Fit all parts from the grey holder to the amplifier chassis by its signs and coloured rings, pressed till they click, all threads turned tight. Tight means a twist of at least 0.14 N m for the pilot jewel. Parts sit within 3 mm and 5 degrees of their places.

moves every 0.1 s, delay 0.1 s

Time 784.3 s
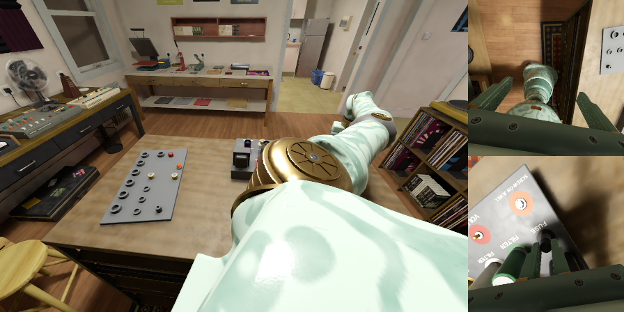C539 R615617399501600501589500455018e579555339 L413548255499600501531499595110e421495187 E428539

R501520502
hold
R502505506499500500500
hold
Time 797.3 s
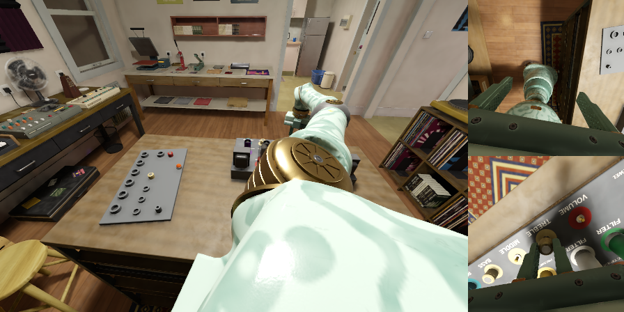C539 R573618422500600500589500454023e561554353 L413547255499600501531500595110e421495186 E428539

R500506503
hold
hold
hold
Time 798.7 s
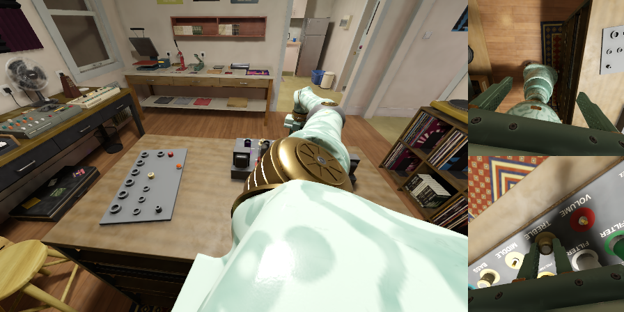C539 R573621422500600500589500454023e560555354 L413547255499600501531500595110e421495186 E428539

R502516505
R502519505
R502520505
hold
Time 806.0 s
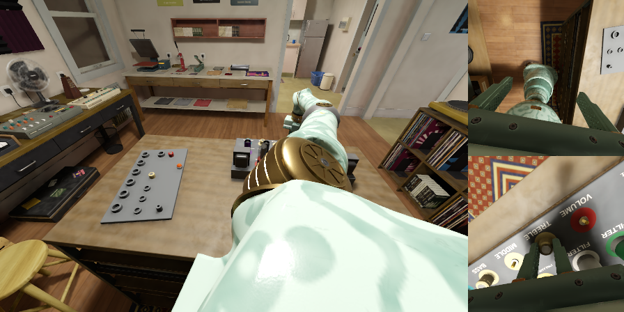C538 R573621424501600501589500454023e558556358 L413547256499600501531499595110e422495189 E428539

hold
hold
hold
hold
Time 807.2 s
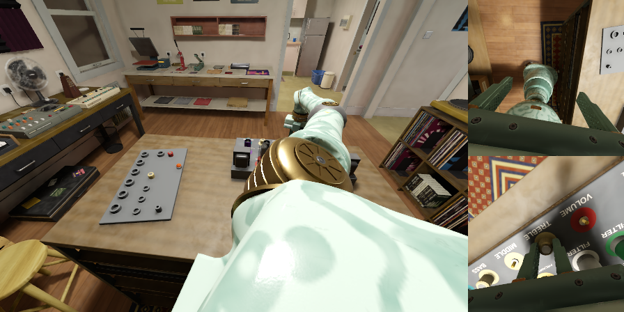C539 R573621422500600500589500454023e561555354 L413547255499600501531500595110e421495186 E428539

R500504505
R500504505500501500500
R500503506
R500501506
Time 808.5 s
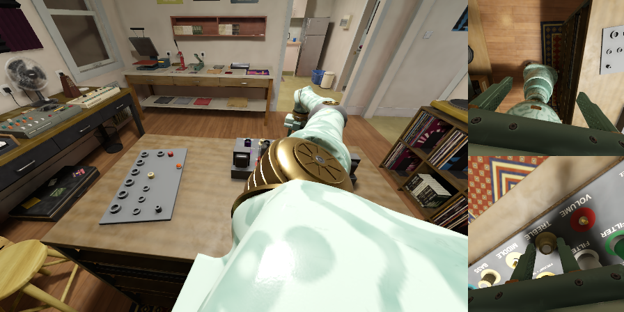C539 R573620422500600500588500453036e561554354 L413547255499600501531500595110e421495186 E428539

R499486503
R495474501
R489463500
R480459497e519480488
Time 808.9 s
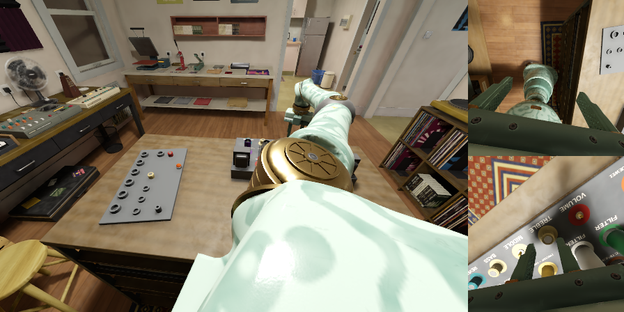C539 R571608422500600501588500453036e564548352 L413547255499600500531500595110e421495186 E428539

R469461494e518483486
R461468492e514486490
R454477490e510490491
R450486489499499500500e506494494
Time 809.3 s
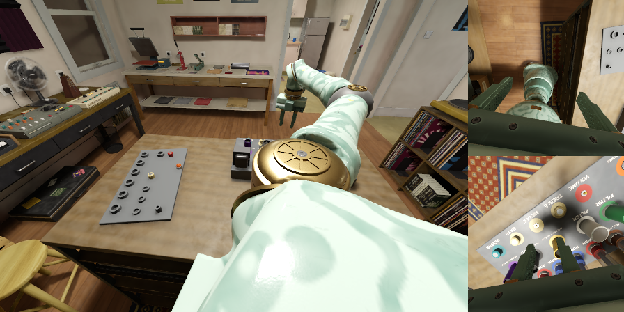C539 R555593418500600501588500453036e568542349 L413547255499600500531500595110e421495186 E428539

R448492488e502498498
R446496488e498501501
R446500488
R446503488
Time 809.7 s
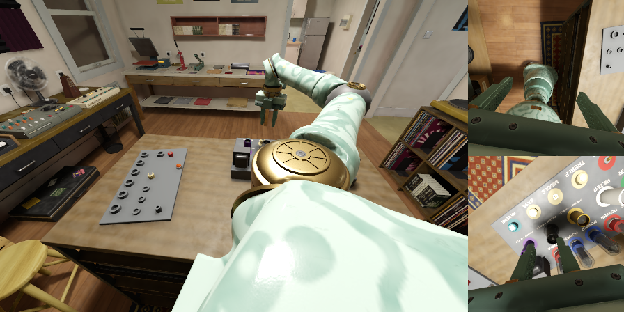C539 R532590412501600501589500454036e566542351 L413547255499600500531500595110e421495186 E428539

R447506487
R447508487
R447509488500499501500
R448510489e482507511
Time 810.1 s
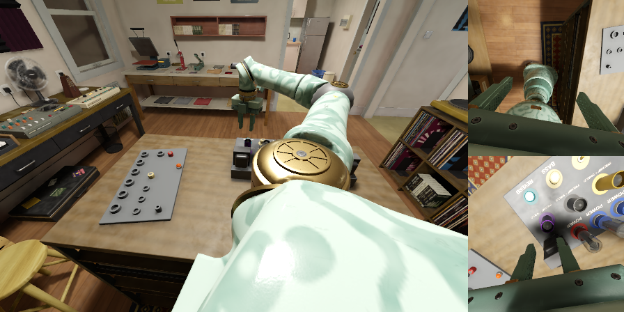C539 R508592406500600501589500454036e558543356 L413547255499600500531500595110e421495186 E428539

R448512488
R448512488
R449513488
R448514488
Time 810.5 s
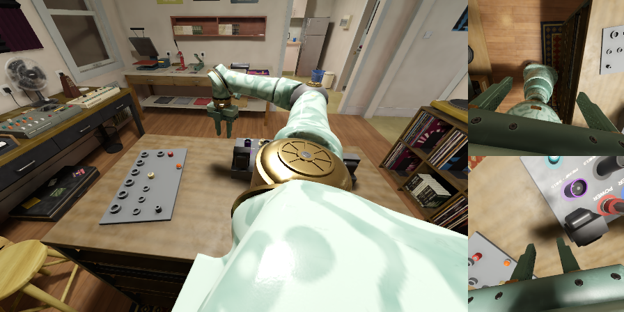C539 R485598400500600501589500454036e545545362 L413547255499600500531500595110e421495186 E428539

R449514489500499500500
R449514489
R449515488
R449516488
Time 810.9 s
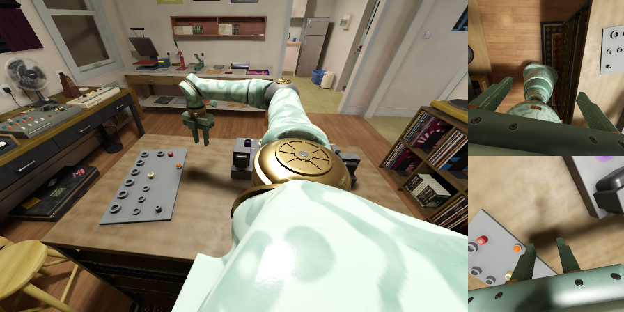C539 R463603394501600501589500455036e527545366 L413547255499600500531500595110e421495186 E428539

R448516488
R448516488
R449516489500499501500e457502496
R450518489
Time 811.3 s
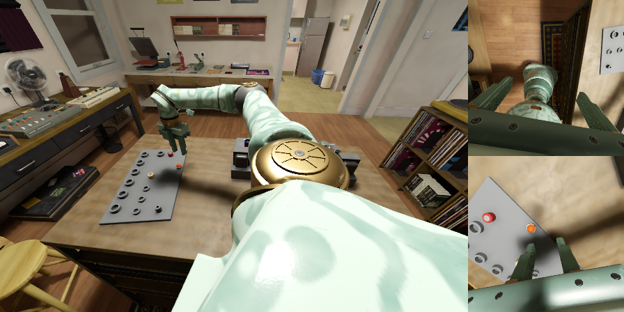C539 R440610388501600500590500456036e507547366 L413547255499600500531500595110e421495186 E428539

R450518489
R451521489
R454523491
R463524493
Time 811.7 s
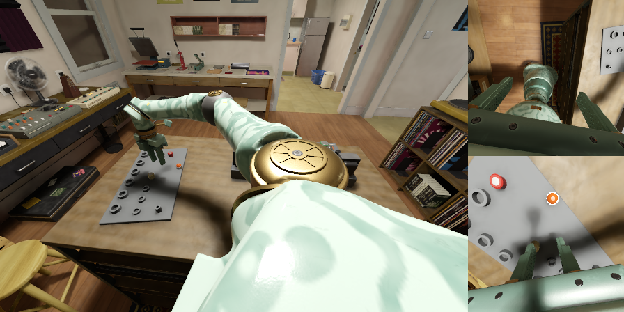C539 R419619383500600500590500456036e485552359 L413547255499600500531500595110e421495186 E428539

R476523496
R487518500
R495511503
R498506503
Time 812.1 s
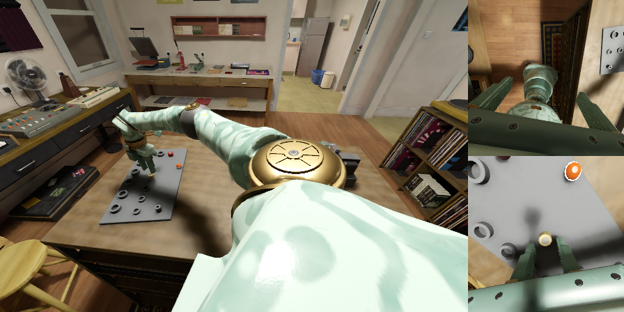C539 R413626381500600500590500456036e477556354 L413547255499600500531500595110e421495186 E428539

hold
hold
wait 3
R498501502
R497501502
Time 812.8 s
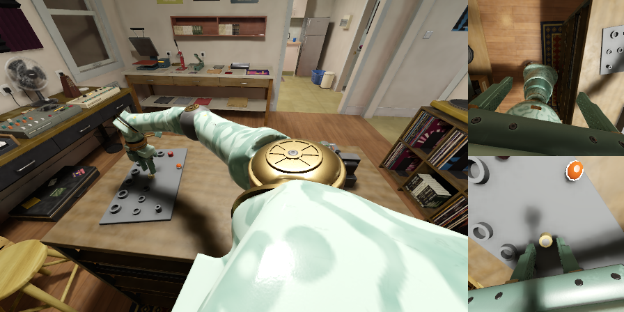C539 R413626381500600501590500456036e477556353 L413547255499600500531500595110e421495186 E428539

hold
hold
hold
R499508502
R498515502
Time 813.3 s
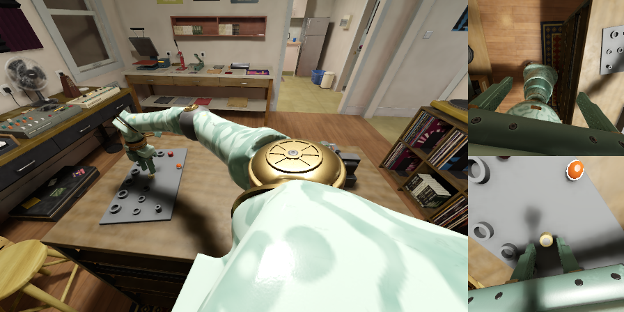C539 R413626381500600501590501456036e476557353 L413547255499600500531500595110e421495186 E428539

R498517502
R499515502
R499510502
R498506502
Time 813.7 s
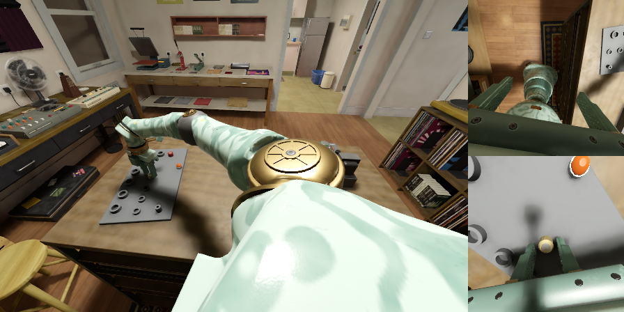C539 R413632381500600501590500456036e475560351 L413547255499600500531500595110e421495186 E428539

hold
hold
R498502503500500500464
hold
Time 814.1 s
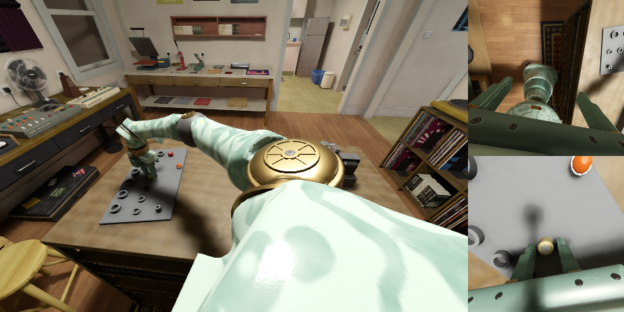C539 R413633381500600501590500456031e475560351 L413547255499600500531500595110e421495186 E428539

hold
hold
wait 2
R500491502
R503479503
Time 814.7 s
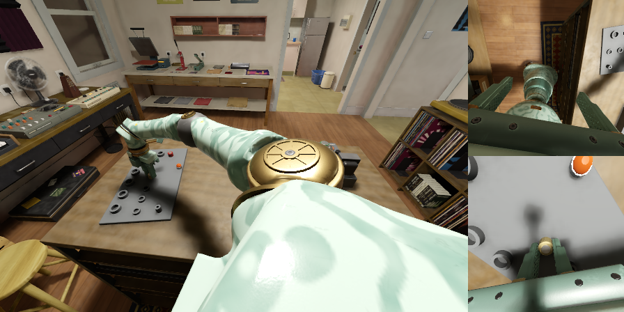C539 R413631381500600501590501456023e476559352 L413547255499600500531500595110e421495186 E428539

R514470507
R525466510
R536469513
R542474515
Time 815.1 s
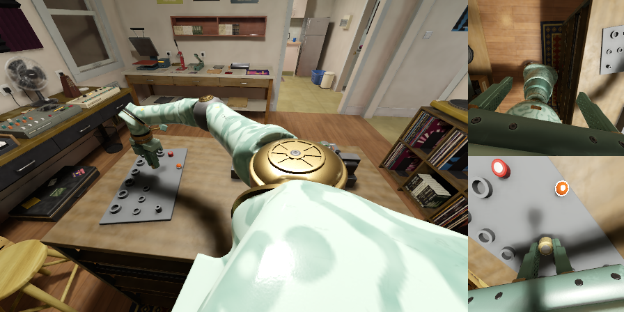C539 R423617384499600501590501456023e490551361 L413547255499600501531500595110e421495186 E428539

R546479516
R547483517
R548486517
R549489517499499499500
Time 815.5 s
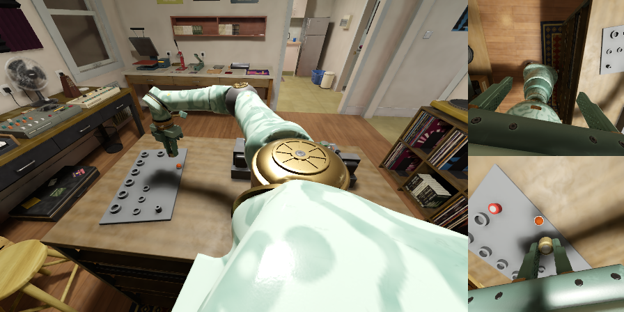C539 R444608390499600501590501456023e511546366 L413547255499600501531500595110e421495186 E428539

R550491517
R550492517
R550492517
R550493518
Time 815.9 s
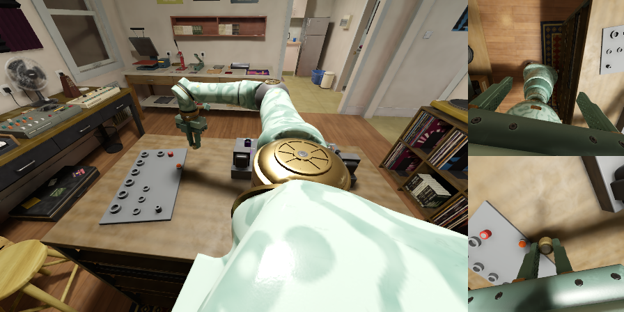C539 R467604397500600501590501457023e531545366 L413547255499600501531500595110e421495186 E428539

R549495518
R549496517
R550497517
R550497517e534501488
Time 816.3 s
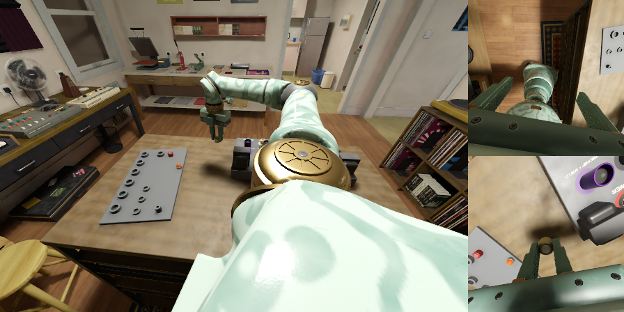C539 R489601404500600501590501457023e546544362 L413547255499600501531500595110e421495186 E428539

R550497517e532503486
R550498517
R550499517
R549500518500499499500
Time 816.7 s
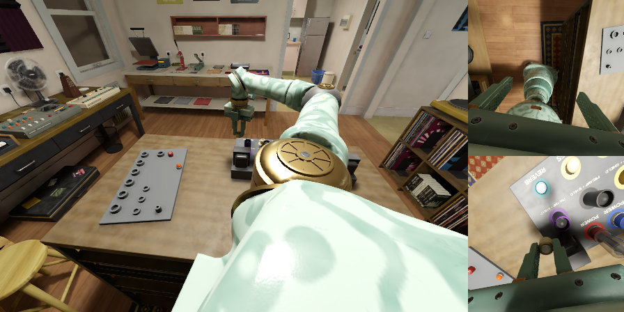C539 R509600409500600500590501457023e555545358 L413547255499600501531500595110e421495186 E428539

R550501518
R550502517e519500487
R550504517e516502489
R549508517
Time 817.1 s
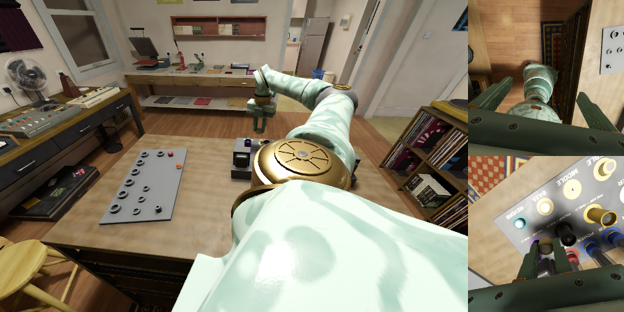C539 R535600417500600500591500457023e563545353 L413547255499600501531500595110e421495186 E428539

R546513517
R541517515
R528520511
R514521508
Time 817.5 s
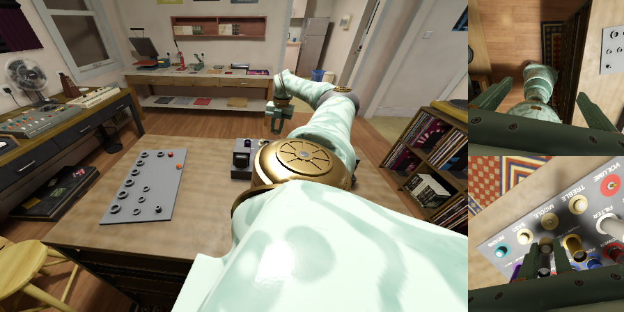C539 R552607422500600500591500457023e563546353 L413547255499600501531500595110e421495186 E428539

R505515505
R501508503
hold
hold
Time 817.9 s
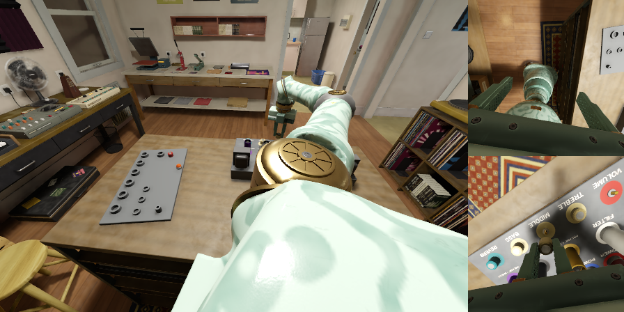C539 R554610422500600501591500458023e562547353 L413547255499600501531500595110e421495186 E428539

hold
hold
hold
R500503502
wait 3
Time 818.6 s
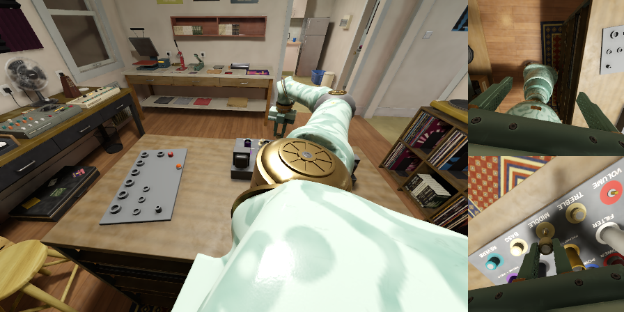C539 R554611422500600501590500457023e562548353 L413547255499600500531500595110e421495186 E428539

R501509505
R502516507
R501517507e502507499
R500514505e503507497
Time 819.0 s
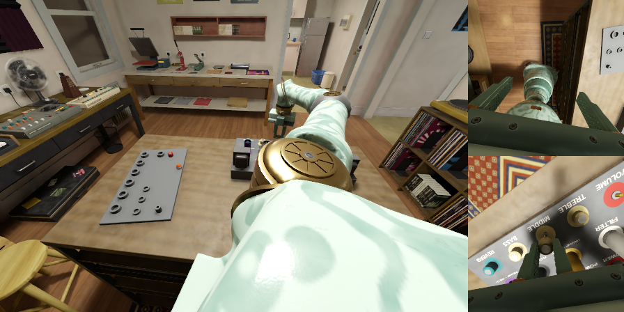C539 R555614423500600500590500457023e561549354 L413547255499600501531500595110e421495186 E428539

R500511503
R500508502
R500506502
R500506503
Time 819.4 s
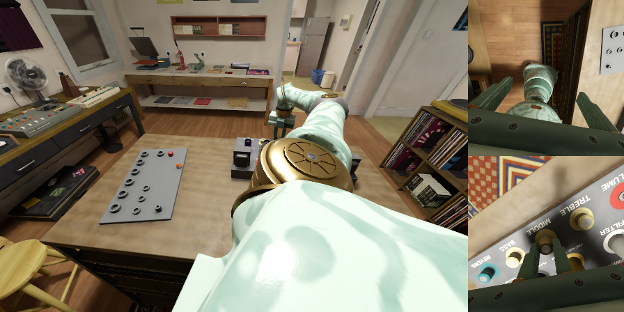C539 R555617424500600501590500457023e560550355 L413546255499600501531500595110e422495186 E428539

hold
hold
hold
R500507503
R500513503
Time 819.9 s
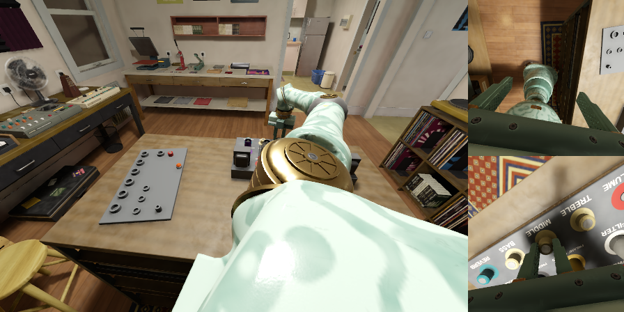C539 R555618424500600501590500457023e560550355 L413546255499600500531500595110e421495186 E428539

R499515503
R499515503
R500520504
R500524504
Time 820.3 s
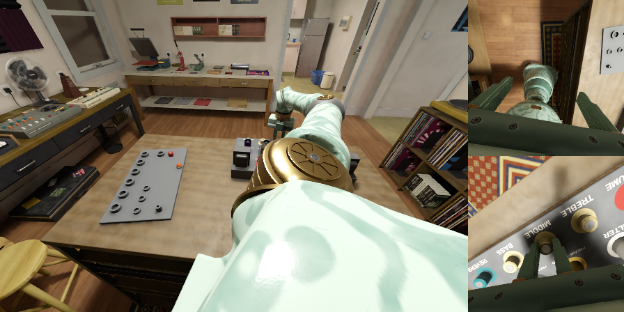C539 R555620425500600502590500457023e558552357 L413547255499600501531499595110e421495187 E428539

R500524504
hold
hold
R500507509499500500500 L499501508
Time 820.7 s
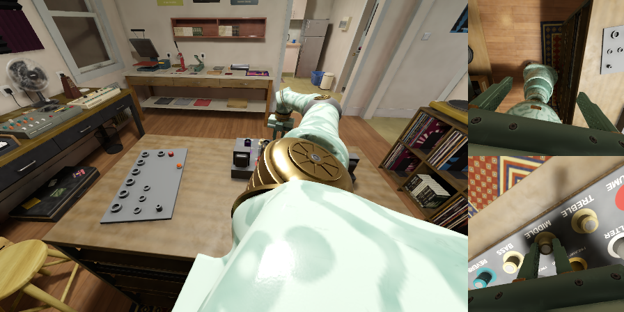C538 R555620426500600502590500457023e557552358 L413547256499600501531499595110e421495188 E428539

hold
hold
hold
hold
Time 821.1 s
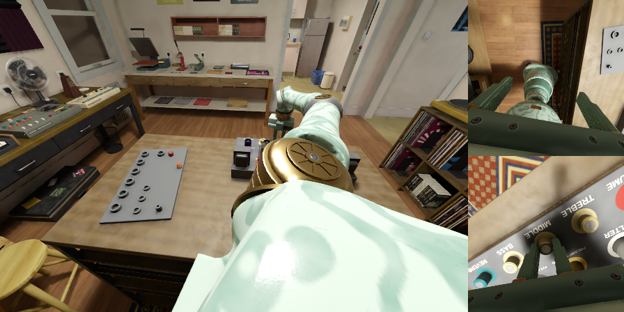C539 R555620425500600500590500457023e557551357 L413546255499600501531499595110e421495187 E428539

R499506508
R500506507
R500505506
hold
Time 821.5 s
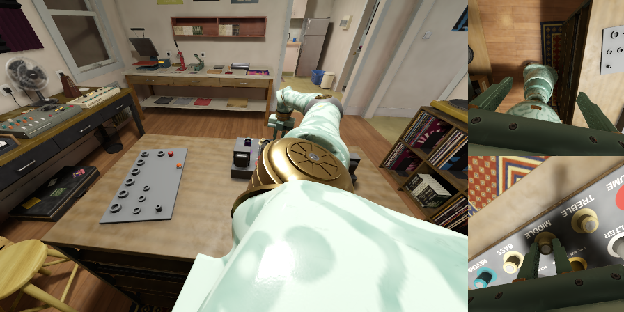C539 R555620424500600500590500457023e558551356 L413546255499600501531500595110e421495187 E428539

R500504505
R500503504
R500503503
R500504503
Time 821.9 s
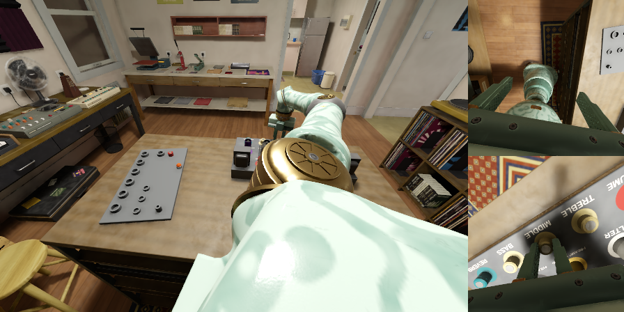C539 R555620424500600501590501457023e560551355 L413546255499600500531500595110e421495186 E428539

R500505503 L499501502
R500504503
R500502503499500498500
R500501503
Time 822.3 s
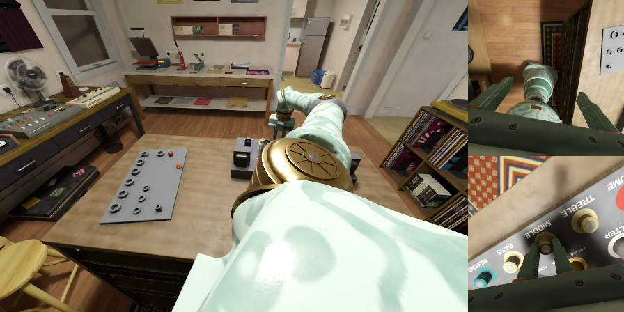C539 R555620424499600501590501457023e559551355 L413547255499600501531500595110e421495186 E428539

hold
hold
R500501503499500498513
hold
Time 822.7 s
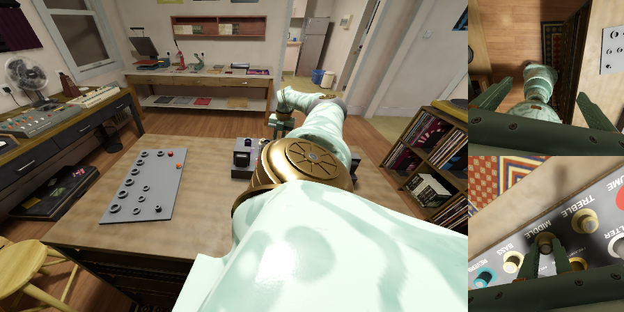C539 R555620424500600501590501457025e559551355 L413546255499600500531500595110e421495186 E428539

hold
R500502503500500499500
R499497503
R498489502
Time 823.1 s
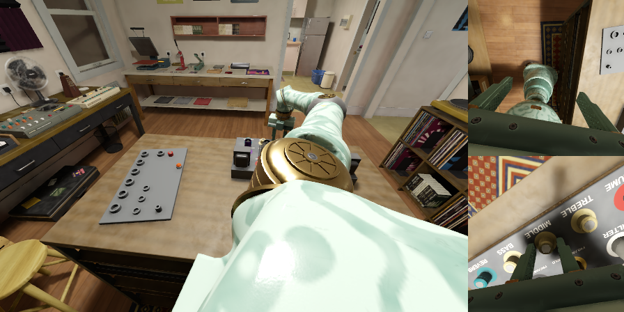C539 R555619424501600501590500457036e559550355 L413547255499600500531500595110e421495186 E428539

R495479502
R488469501
R479465501499500500500
R471466501e503487497
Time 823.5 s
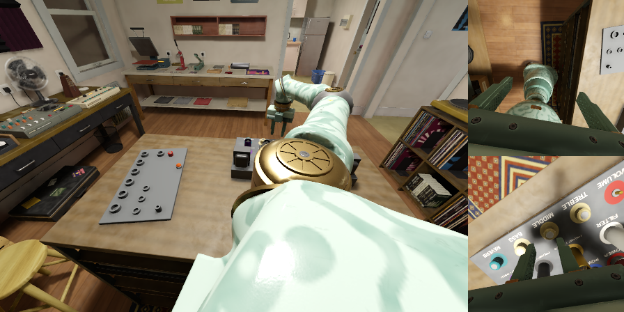C539 R550605424501600501590499457036e561544354 L413547255499600500531500595110e421495186 E428539

R465470500e500492500
R462474500
R464481500
R467489500
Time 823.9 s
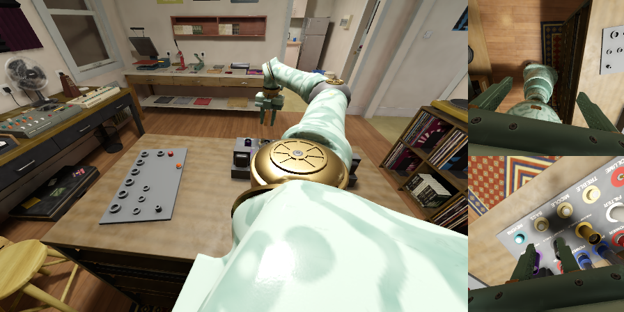C539 R537594423501600501590499457036e558542356 L413547255499600500531500595110e421495186 E428539

R476495501
R485499502
R493501502
R497500502
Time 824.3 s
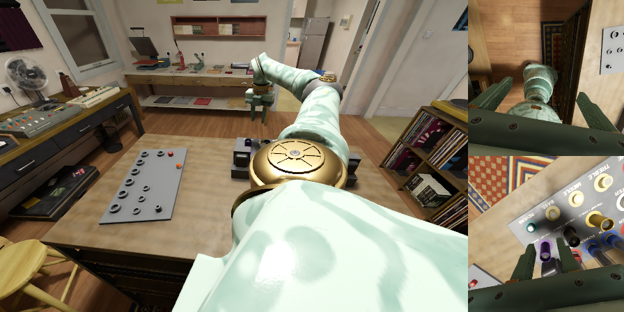C539 R528591422501600500590499457036e554541358 L413547255499600500531500595110e421495186 E428539

R499499502
hold
hold
hold
B501500500
